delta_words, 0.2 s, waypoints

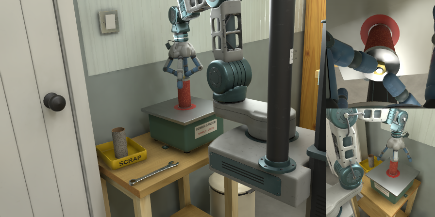R 63 298 1311, 0 100 0, 98 0 -20, 17, tips 0 -19 127, 99 0 155, 0 18 127, -100 0 155. Camera 566, -2 30 95, 100 8 0

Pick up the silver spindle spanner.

R left 1 tipaway 0 open 10t500495500i519500488m500506500r482500489
